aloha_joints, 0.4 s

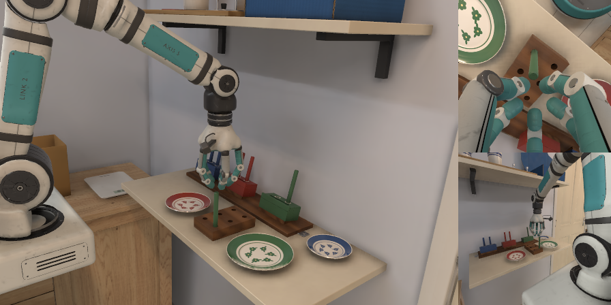R joints 13 4 116 1 59 -84, 490 -93 146, 2 0 -100, 33 94 1, 28, tips 0 -22 147, 21 -7 147, 13 18 147, -13 18 147, -21 -6 147. Torso joints 671. Base. Camera -75 -838 534, 59 74 -32, 79 -61 4
[0.218, 0.070, 2.026, 0.009, 1.022, -1.459, 0.18, 0.000, -0.022, 0.147, 0.021, -0.007, 0.147, 0.013, 0.018, 0.147, -0.013, 0.018, 0.147, -0.021, -0.006, 0.147, 0.671, 0.000, 0.000, 0.000]

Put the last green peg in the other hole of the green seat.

[0.257, 0.049, 2.050, 0.007, 1.038, -1.496, 0.18, 0.000, -0.023, 0.146, 0.021, -0.007, 0.146, 0.013, 0.019, 0.146, -0.013, 0.018, 0.147, -0.021, -0.006, 0.147, 0.671, 0.000, 0.000, 0.000]
